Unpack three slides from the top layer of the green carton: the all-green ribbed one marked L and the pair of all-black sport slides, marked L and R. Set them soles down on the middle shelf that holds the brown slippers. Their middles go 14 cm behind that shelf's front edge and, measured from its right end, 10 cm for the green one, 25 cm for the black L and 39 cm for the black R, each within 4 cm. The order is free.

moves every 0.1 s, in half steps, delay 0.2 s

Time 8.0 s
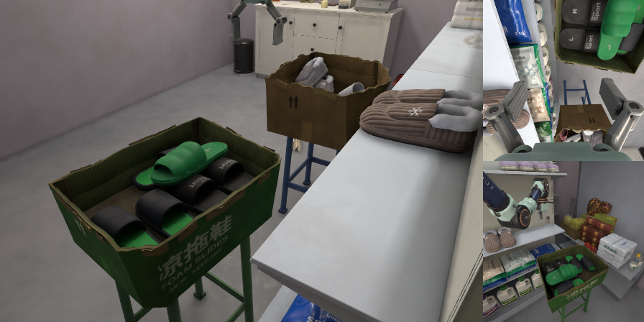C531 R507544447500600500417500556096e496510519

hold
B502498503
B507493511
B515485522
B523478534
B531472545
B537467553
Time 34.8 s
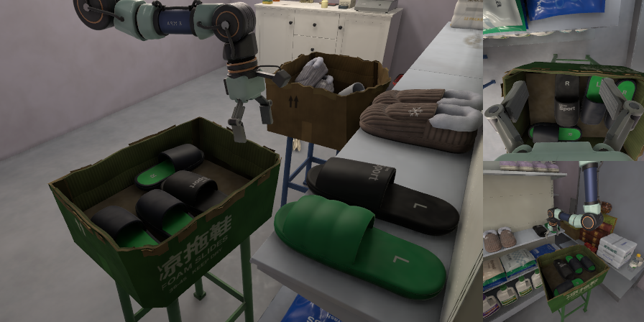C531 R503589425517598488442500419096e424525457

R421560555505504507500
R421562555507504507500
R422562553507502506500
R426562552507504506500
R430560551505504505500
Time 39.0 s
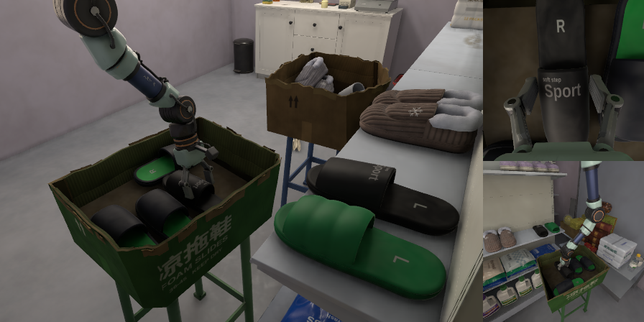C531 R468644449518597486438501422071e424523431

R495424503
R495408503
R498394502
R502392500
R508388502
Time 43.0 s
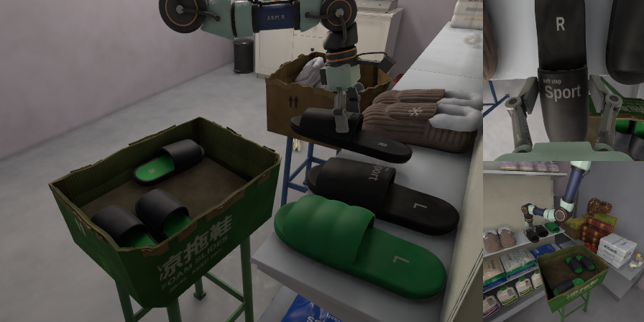C531 R561584427521597485444499417070e474524445

R564530458
R542538474
R518536489
R509526498500498500526
R502514500
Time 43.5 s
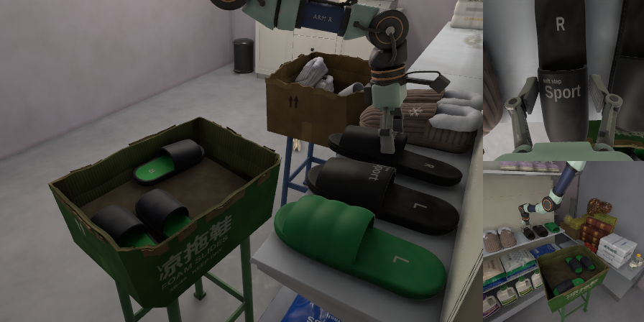C531 R579590415521597486444500417070e496512438

hold
hold
hold
hold
hold
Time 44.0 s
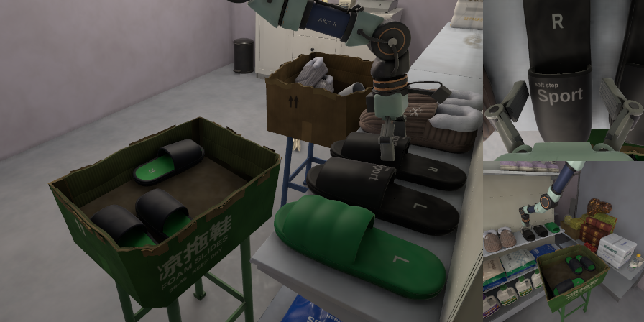C531 R581595414521597486444500417096e499510437

hold
hold
R491478506
R476456516
R453446531
R436446542
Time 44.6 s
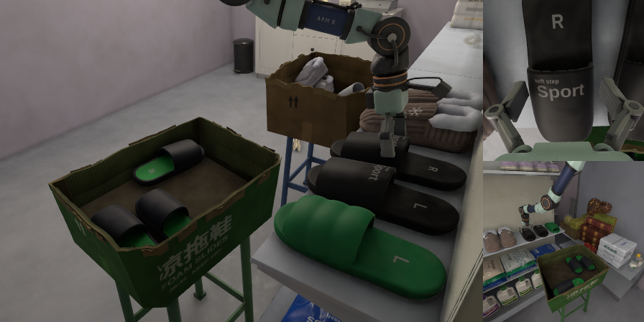C531 R581593414521597486444500417096e498511438

R420454553
R413464558
R408472561500502500500
R410480559
R424488552
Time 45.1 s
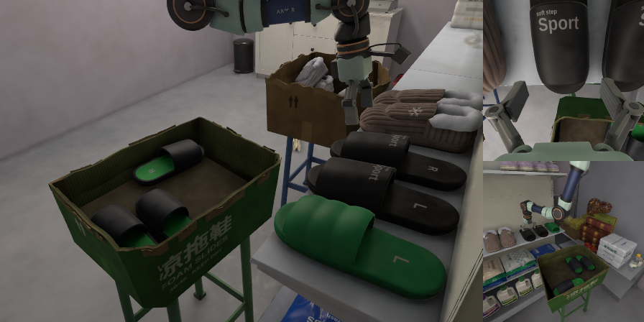C531 R561579427522596485444500417096e475523445

R438492542
R464496525
hold
hold
hold
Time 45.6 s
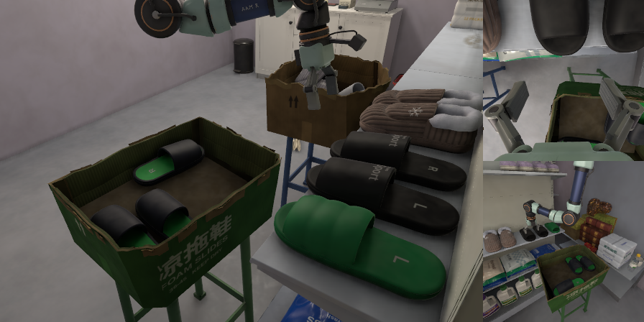C531 R546576438522596485444500417096e457528448

hold
hold
hold
hold
hold
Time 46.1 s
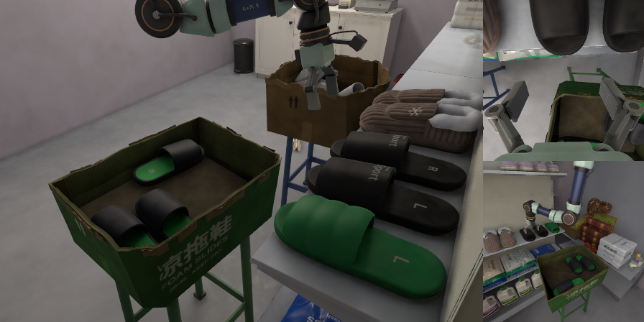C531 R546576438522597485444500417096e457527448

hold
hold
hold
hold
hold
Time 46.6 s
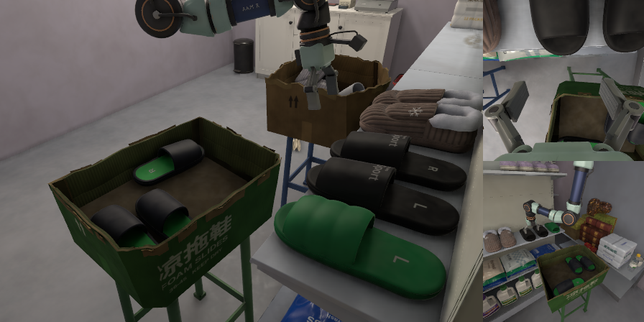C531 R546576438522597485444500417096e457527448

done
